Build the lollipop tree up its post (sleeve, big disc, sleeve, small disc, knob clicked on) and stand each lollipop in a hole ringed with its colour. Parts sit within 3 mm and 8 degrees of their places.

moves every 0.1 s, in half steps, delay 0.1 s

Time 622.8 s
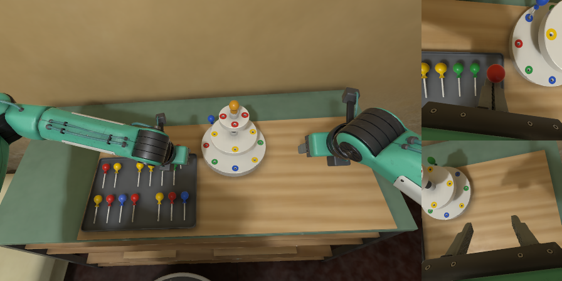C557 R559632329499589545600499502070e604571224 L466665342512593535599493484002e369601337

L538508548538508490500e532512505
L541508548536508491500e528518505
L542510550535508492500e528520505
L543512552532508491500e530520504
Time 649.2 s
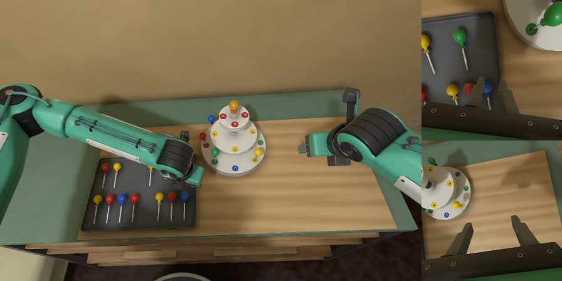C557 R559632329499589545600499502070e604571224 L470673325498599511596505474026e385598340

L407496469460486506500e408518482
L407496469462486505500e408514478
L407496469461486503507
L408494471461484503500
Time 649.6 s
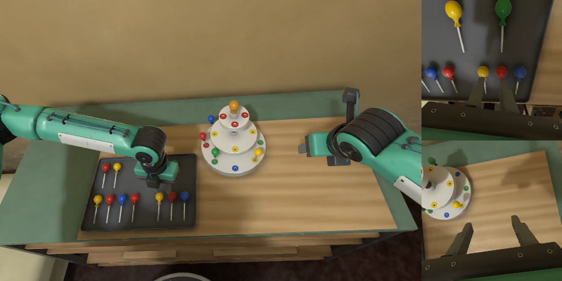C557 R559632329499589545600499503070e604571224 L453672320494599487598503481026e365600336

L411492472461484503505
L412494469462486501500
L413496471462486498500
L418502472463486500500
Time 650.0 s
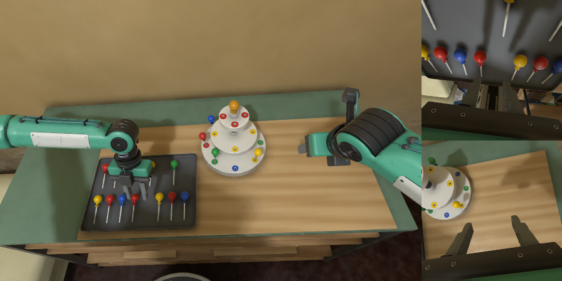C557 R559632330499589545600499503070e604572224 L432671313496590456600501493038e345604329

L426510475466488501500
L444524481475490500500e460512469
L461536487484494500500
L480526493493498499500
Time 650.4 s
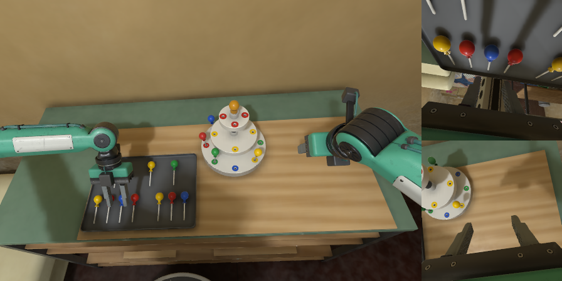C557 R559631329499589545600499502070e604571224 L419674309501579439600500500038e332607320

L494510497
L500500500500500500500
hold
L501500497500500500486
